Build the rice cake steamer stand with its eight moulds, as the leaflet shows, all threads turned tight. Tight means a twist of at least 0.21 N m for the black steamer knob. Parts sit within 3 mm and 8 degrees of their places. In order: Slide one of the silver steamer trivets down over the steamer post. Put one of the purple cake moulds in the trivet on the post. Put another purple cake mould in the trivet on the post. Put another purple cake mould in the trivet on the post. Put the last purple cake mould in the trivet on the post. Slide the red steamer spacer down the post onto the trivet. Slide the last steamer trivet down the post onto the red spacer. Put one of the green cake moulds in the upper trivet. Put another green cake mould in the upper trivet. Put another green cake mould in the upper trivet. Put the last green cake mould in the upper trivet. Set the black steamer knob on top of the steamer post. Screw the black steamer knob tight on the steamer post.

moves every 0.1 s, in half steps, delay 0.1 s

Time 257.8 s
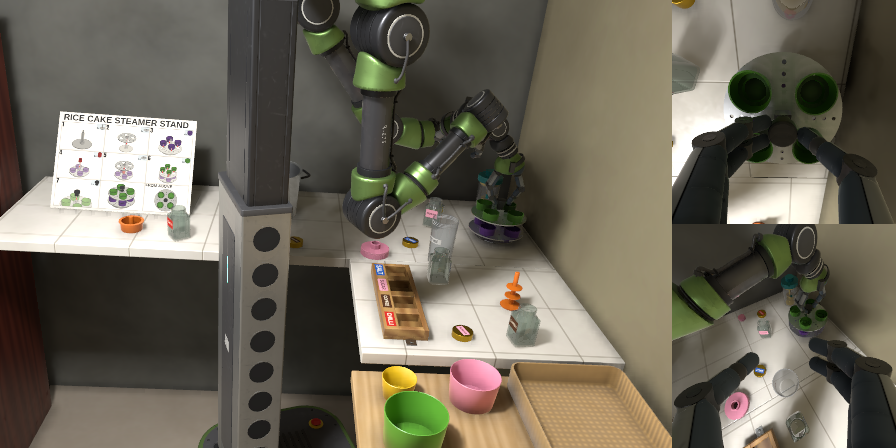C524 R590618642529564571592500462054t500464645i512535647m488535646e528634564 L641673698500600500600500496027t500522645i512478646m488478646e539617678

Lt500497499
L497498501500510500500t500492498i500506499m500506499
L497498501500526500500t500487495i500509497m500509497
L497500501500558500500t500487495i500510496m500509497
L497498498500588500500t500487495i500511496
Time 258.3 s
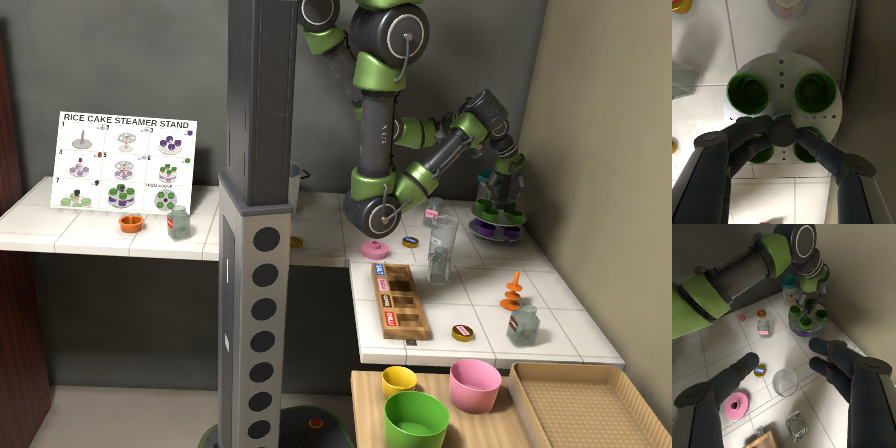C524 R590618642529564571592500461054t500464645i512535647m488535646e528634564 L641673698499600501599501485022t500520645i512480646m488481646e540616679

L497498498500608500500m500508498
L497498498498618499500i500510497
L496498499498622499500
L496498499498624499500
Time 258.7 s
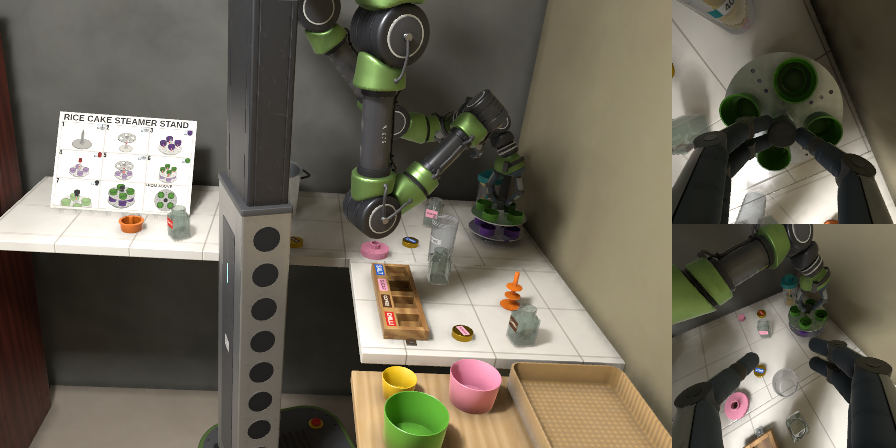C524 R590618642530564571592500461054t500464645i512535647m488535646e528634564 L641673697499600501573501431022t500520644i512480646m488481646e546610684

L496498499498624499500
L496498499497618501500
L497498498497586501500
L497498498497550501500
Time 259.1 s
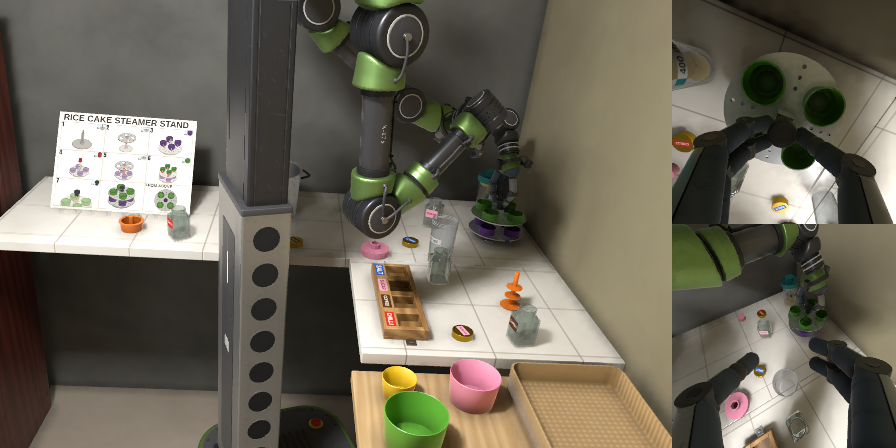C524 R590618642530564571592500461054t500464645i512535647m488535646e528634564 L641673697500600501518501402022t500519644i512480646m488481646e557597688

hold
hold
hold
hold
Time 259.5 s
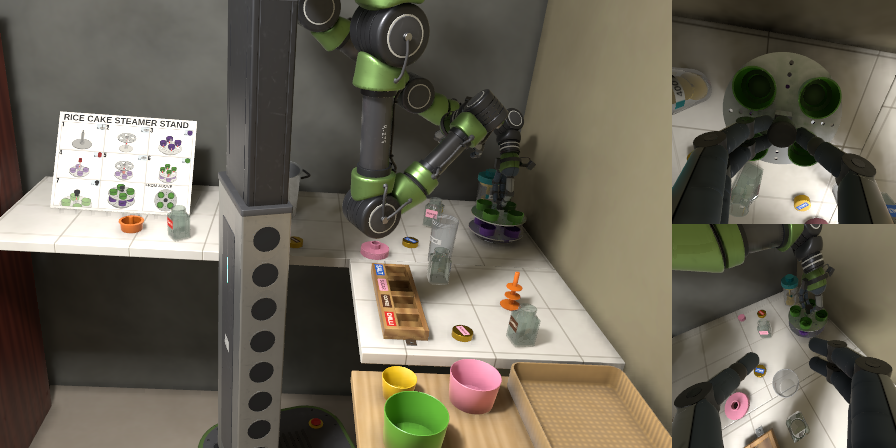C524 R590618642530564571592500462054t500464645i512535647m488535646e528634564 L641673697500600500509500400022t500519644i512480646m488481646e559594689

Lt500494499i500506499m500504499
Lt500501500i500501500m500501500
Lt500502500i500499500m500499500
L498500496500494500500t500503500i500497500m500497500
L499500497502460501500t500503500i500496500m500496500
L498500499502420501500t500507500i500493500m500492500
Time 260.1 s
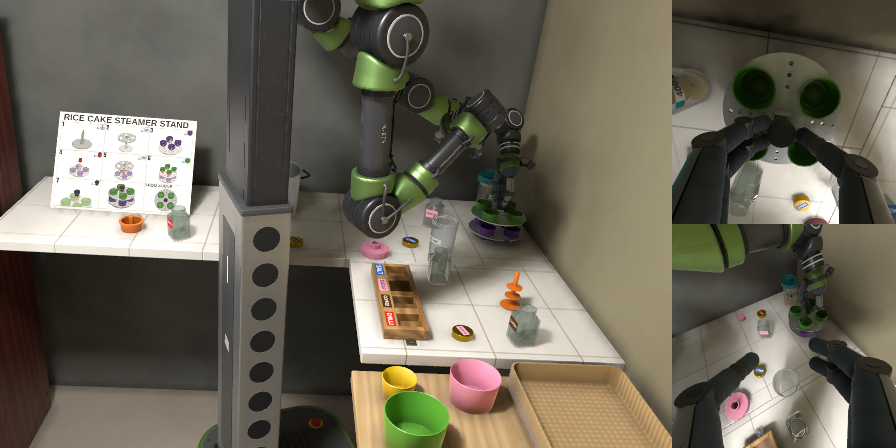C524 R590618642529564571592500461054t500464645i512535647m488535646e528634564 L641673697500600500514500401029t500523645i512477646m488478646e559595689

L498498499500390500500t500507500m500492500
L497496498500374500500
L497496498499370497500m500497500
L498498499499368497500t500502500
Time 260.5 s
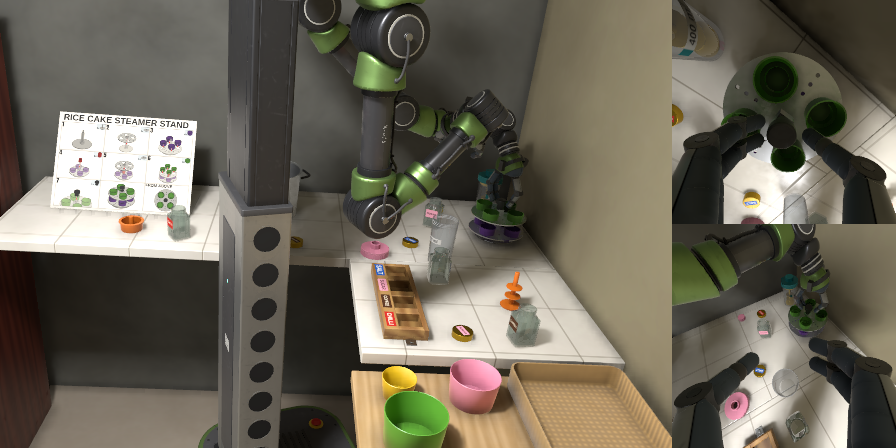C524 R590618642529564571592500462054t500464645i512535647m488535646e528634564 L641673698499600501569501428042t500529645i512471646m488470646e547609684

L500498500499368497500
L501498498499376497500
L501496498499408497500
hold
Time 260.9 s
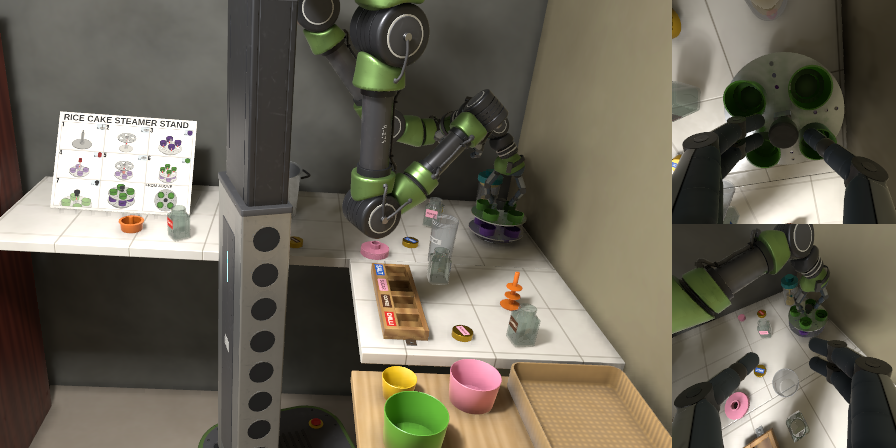C524 R590618642529564571592500462054t500464645i512535647m488535646e528634564 L641673698499600500599501487043t500530645i512471646m488470646e540616679

hold
hold
hold
hold
